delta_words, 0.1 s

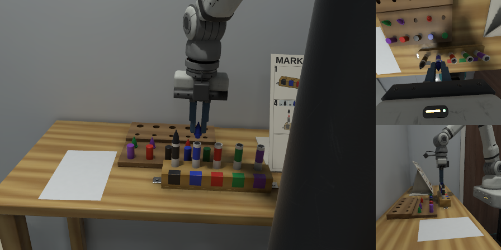R 36 323 675, 0 100 -1, 100 0 -2, 13. Base. Camera 463, 2 43 90, 100 -4 0

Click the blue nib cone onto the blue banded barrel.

R down 3 near 3 tipaway 0 close 13
